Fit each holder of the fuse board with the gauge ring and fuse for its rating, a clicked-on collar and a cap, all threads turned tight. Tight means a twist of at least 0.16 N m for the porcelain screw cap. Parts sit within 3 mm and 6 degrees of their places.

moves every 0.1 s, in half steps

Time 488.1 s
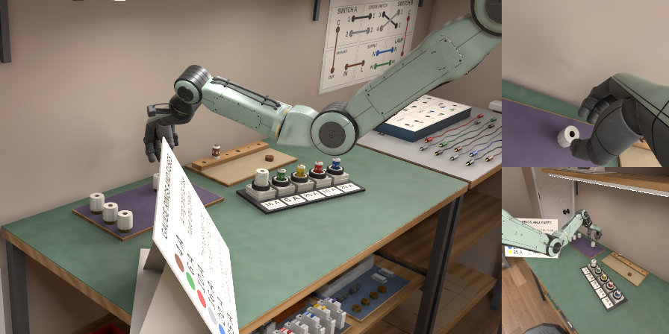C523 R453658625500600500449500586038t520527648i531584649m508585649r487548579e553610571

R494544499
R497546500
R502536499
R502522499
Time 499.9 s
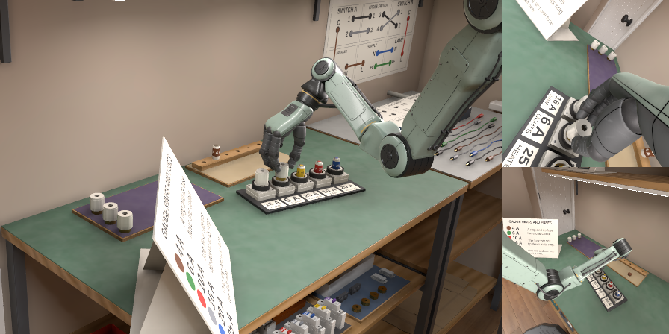C523 R532659638500600500412500452028t520531649i531578650m508579650r487548579e596627585

R500500500500514500500t501512497i499496498m500495497r500500498
R500500500500526500500t502518496i498493498m500492497r500500496
R500500500500544500500t502514497i499494499m500494498
R500500500500562500500r500500496
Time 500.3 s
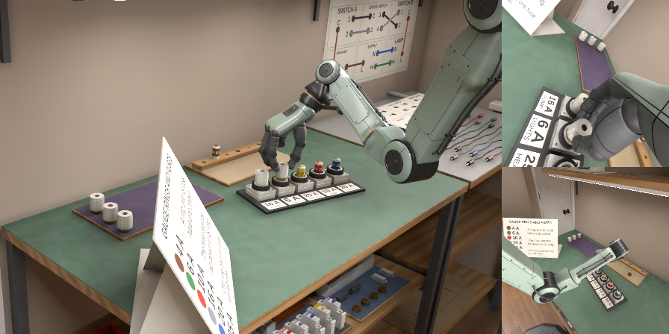C523 R532659638500600500404500472026t520533649i531578650m508578649r487548576e599629580

R500500500500570500500t501514496i499493498m500493498r500500497
R500500500501570502500t501516496i499492498r500500497
R500500500501570502500t501518495i499491497m499491497r500501497
R500500500502570499500r500501497
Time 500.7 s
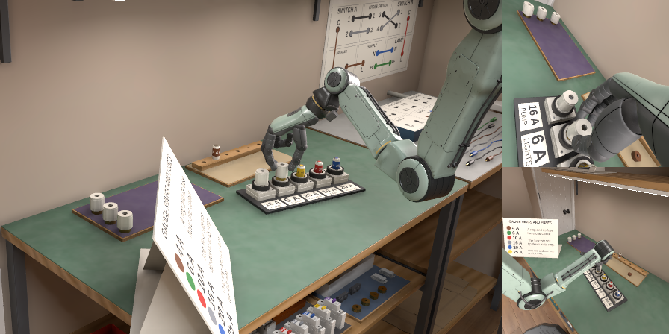C523 R532659638499600500403500525025t520533648i531577650m508578650r487549572e605634567

R500500500502568499500r500501497
R500500500500566500500r500501497
R500500500500566500500
R500500500502566499500
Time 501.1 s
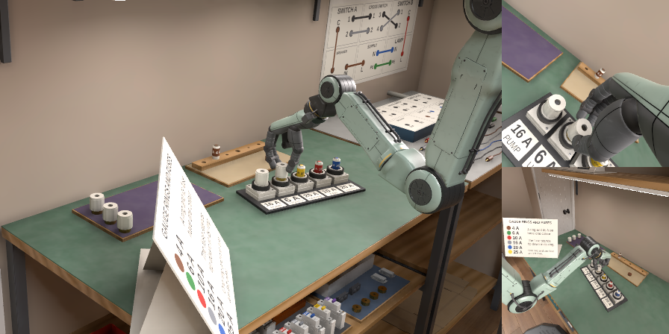C523 R532659638500600500429500570025t520533648i531577650m508577650r487550568e607635559

R500500500502566499500r500502499
R500500500500568500500
R501500502500568500500
R501500502500568500500
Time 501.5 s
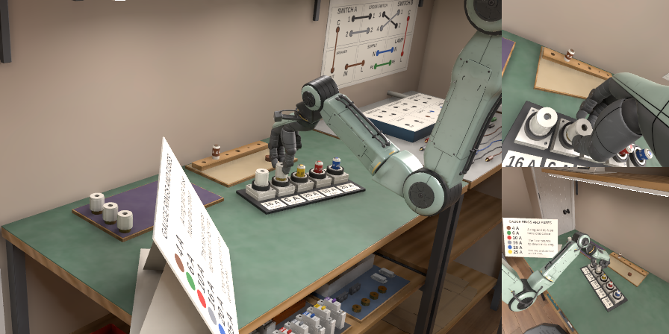C523 R532660638500600500473500596025t520533648i531577650m508577650r487552567e605635558

R501500502500570500500
R501500502502570499500
R501500502500570497500
R501500502499570498500
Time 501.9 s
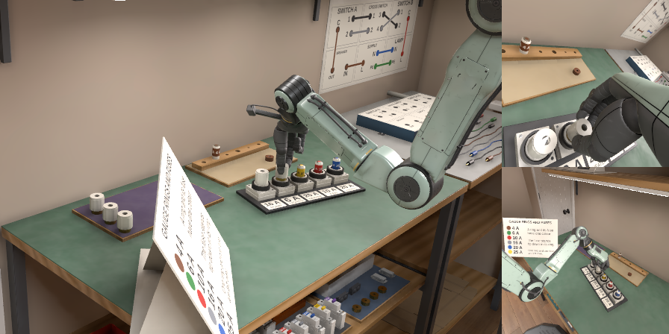C523 R532660638500600501519499598025t520533648i531577650m508577650r487552567e595633562

R501498502500550500500
hold
hold
Rt502517495i498493498m500493497
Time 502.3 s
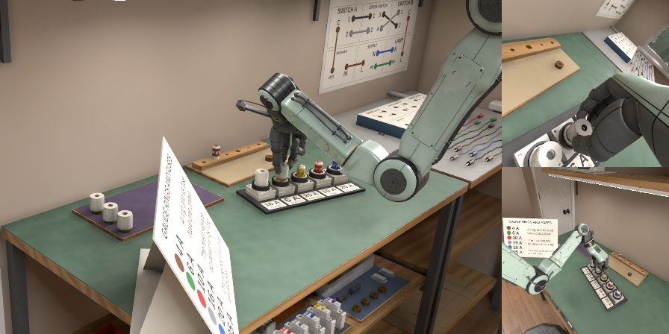C523 R532660638500600501547499588025t519533649i531577650m508577650r487552567e590631564

Rt501508498i499497499m500497499
R501500502497492500500t499500500i501500500m500501500
R501498502498482501500t500499500i501500500
R503498500500460500500i500501500m500501500
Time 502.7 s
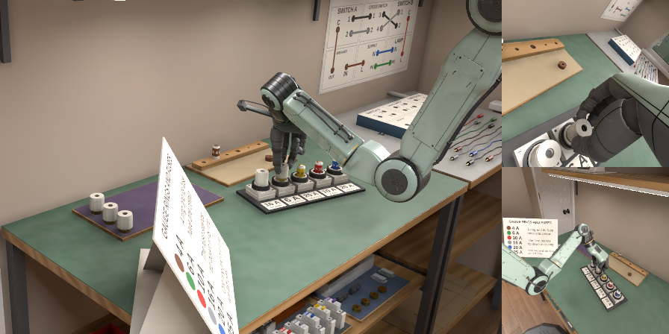C523 R532659638500600500541500591028t520531649i532578650m508578650r487552567e591631564

R502500499500438500500t499500500m500501500
R500500500500430500500t499499500i500503500m500502500
R500500500501428502500t499497500i500504500m500504500
R500500500501428502500t500497499
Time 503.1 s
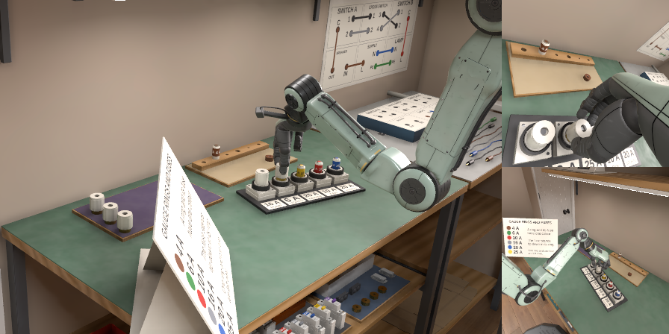C523 R532659638501600500492500600032t519529649i532581650m508580650r487552567e601634559

R500500500501428502500t500498500m500503500r500499502
R500500500500430503500t501500500r500498506
R500500500498434501500t500501500i499501500
R500500500500434500500r500499507
